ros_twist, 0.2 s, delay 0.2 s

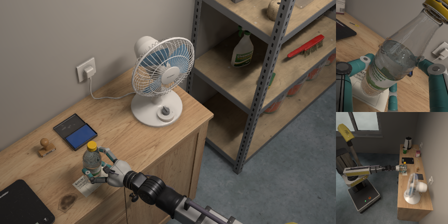R 481 669 109, 52 82 -21, 84 -54 0, 70, tips 0 -45 148, 32 23 148, -36 24 149. Camera -352 446 1464, 62 -1 -79, 2 -100 4

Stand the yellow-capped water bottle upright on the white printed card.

twist: {linear: {x: 0.001, y: 0.002, z: -0.015}, angular: {x: -0.05, y: 0.04, z: 0.00}}
gripper: {position: 0.055}
thumb: {thumb_x: 0.000, thumb_y: 0.000, thumb_z: 0.000}
index: {index_x: 0.000, index_y: 0.000, index_z: 0.000}
middle: {middle_x: 0.000, middle_y: 0.000, middle_z: 0.000}
